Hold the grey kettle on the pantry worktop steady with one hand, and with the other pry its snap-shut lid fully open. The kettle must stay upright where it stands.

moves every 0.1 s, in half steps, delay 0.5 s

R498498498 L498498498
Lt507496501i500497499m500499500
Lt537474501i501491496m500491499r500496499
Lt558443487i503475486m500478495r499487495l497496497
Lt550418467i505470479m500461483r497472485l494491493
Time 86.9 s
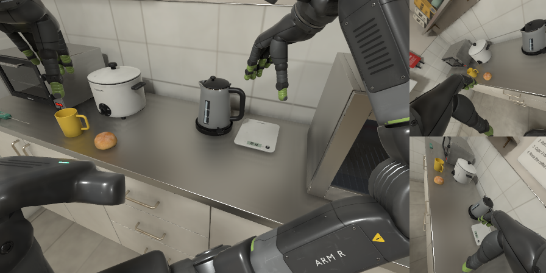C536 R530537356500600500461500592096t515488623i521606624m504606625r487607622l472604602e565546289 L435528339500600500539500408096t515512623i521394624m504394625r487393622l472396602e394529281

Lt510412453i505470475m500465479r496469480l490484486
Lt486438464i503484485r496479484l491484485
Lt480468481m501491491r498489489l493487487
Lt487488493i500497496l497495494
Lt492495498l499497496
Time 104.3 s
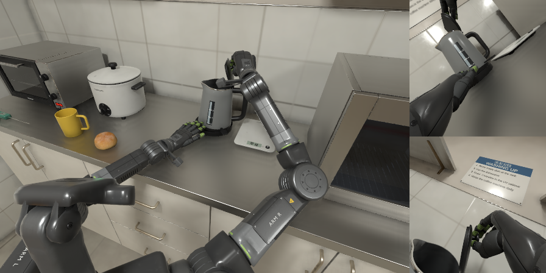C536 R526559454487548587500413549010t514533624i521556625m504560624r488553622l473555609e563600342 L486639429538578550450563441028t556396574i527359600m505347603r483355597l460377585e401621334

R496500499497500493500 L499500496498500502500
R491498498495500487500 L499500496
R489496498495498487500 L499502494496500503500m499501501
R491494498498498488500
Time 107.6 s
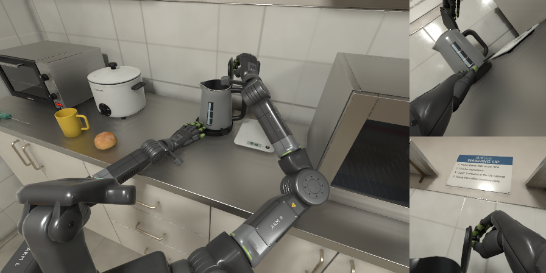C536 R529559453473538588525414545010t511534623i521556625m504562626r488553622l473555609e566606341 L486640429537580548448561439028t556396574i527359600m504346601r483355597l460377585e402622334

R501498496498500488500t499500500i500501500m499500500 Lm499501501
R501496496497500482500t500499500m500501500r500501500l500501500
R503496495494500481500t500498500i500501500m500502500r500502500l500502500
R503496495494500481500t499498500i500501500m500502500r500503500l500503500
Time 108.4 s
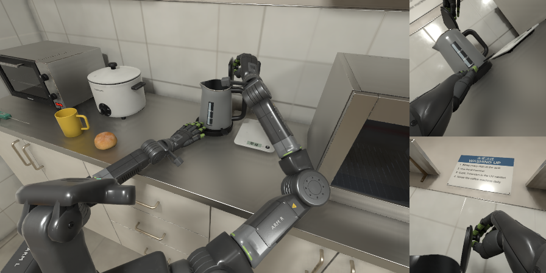C536 R529559453478543588517413547015t512531624i522558625m504565626r488553622l473556609e566604341 L486640429537580548448561439028t556396574i527359600m504347602r483355597l460377585e402623334

R499496496499500496500i499510500r500509500l500510500
Ri499500501
Ri500496500
Ri500496500
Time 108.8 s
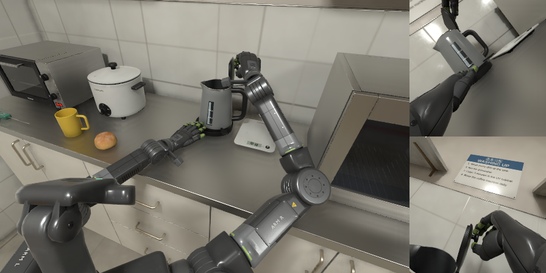C536 R530559452483547587508413549027t512526623i522566625m504570626r487563622l472563610e565603340 L486640429537580548448561439028t556396574i527359600m504347602r483355597l460377585e402622334

hold
hold
R495496495
hold
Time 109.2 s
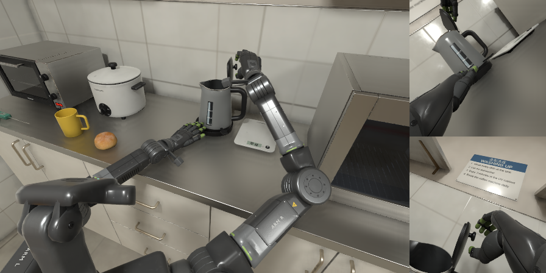C536 R530559452484548586505413549042t515519624i521578625m504575626r487575622l472576610e565602340 L486640429537580548448560439028t556396574i527359600m504347602r483355597l460377585e402622334

hold
hold
R501490484499500494500t500496500i500503500m500503499r500504500l500504500 L488494482
R502480469498500488500t500495500i500504500m500504499l500505500 L475488468e453482501
R505462450496500478500m500504500 L460474453
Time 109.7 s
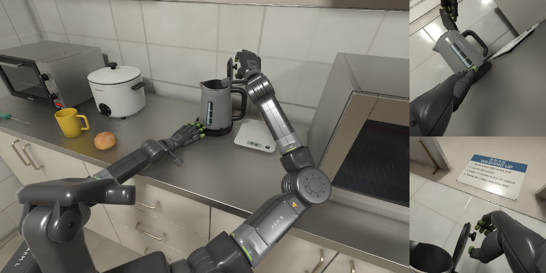C536 R530559452484548586505413549041t515519624i521575625m504575626r487575622l472577610e565602340 L486640429537580548448560439028t556396574i527359600m504347602r483355597l460377585e402622334

R506446436494500469500 L454464440
R505436432493500465500 L451456436
R506432436491500465500r500501500 L452452440e430466485
R505432444492500467500 L457454447e441450481
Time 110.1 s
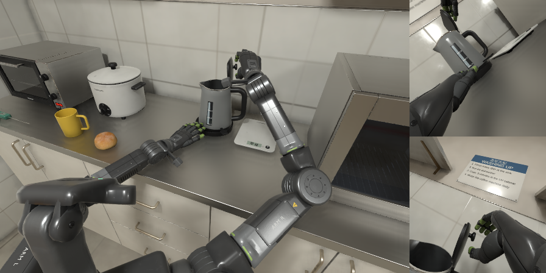C536 R531558450486549586502413550046t515516624i521577625m504577625r487578622l472580610e566602339 L484639427537580548448560439028t556396574i527359600m504347602r483355597l460377585e397621334

R503440455492502471500 L465462456e456458482
R501462473497502482500 L480476473
hold
L502498498
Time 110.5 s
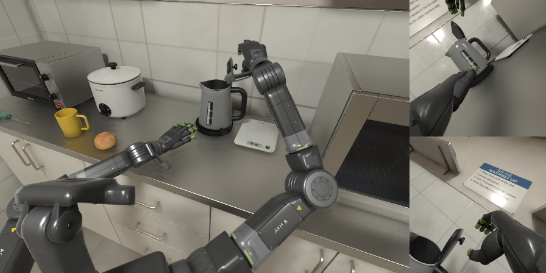C536 R533545436500556583480419555050t515514624i521579625m504579625r487579622l472581610e565596336 L473630414537579549449561440028t556396574i527359600m504347602r483355597l460377585e380616332

R502498498500500500500
hold
hold
hold
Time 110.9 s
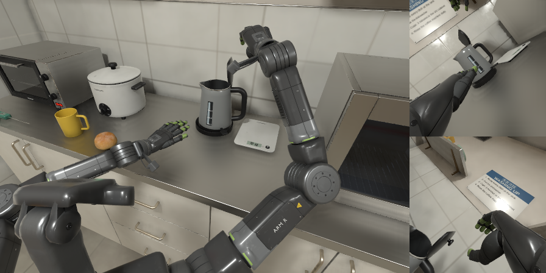C536 R533539431506557582472422556050t515514624i521579625m504579625r487580622l472581610e563589335 L470626410537580548449561439028t556396574i527359600m504347602r483355597l460377585e373611329

R498498498
L498498498
R500498500 L498498500
R500498498
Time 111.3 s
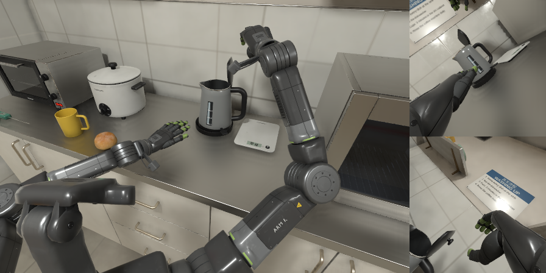C536 R534539431506557582472422556050t515514624i521579625m504579625r487580622l472581610e563589335 L470626410537580548448561439028t556396574i527359600m504347602r483355597l460377585e373611329

hold
hold
hold
hold
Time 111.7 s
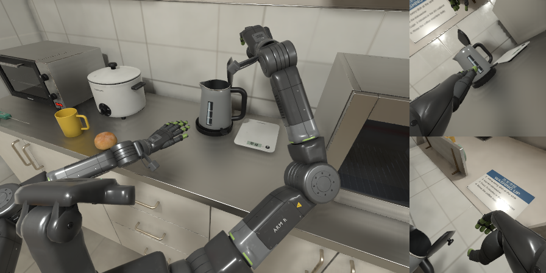C536 R534539431506557582472422556050t515514624i521579625m504579625r487580622l472581610e563589335 L470626410537580548448561439028t556396574i527359600m504347602r483355597l460377585e373611329

hold
hold
hold
hold
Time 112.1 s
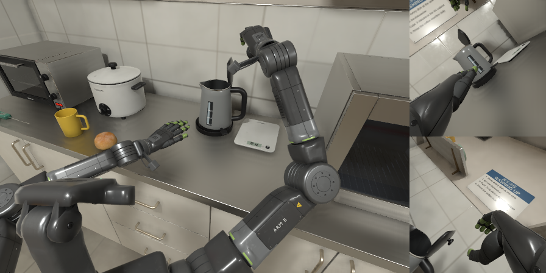C536 R534539431506557582472422556050t515514624i521579625m504579625r487580622l472581610e563589335 L470626410537580548448561439028t556396574i527359600m504347602r483355597l460377585e374611329

hold
hold
hold
hold
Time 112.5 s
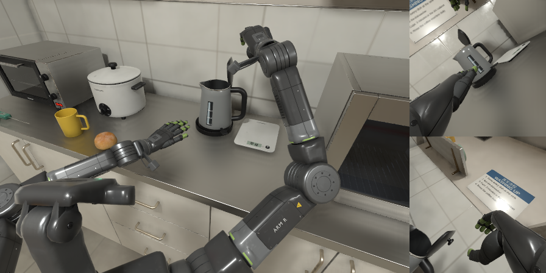C536 R534539431506557582472422556050t515514624i521579625m504579625r487580622l472581610e563589335 L470626410537580548448560439028t556396574i527359600m504347602r483355597l460377585e374611329

done
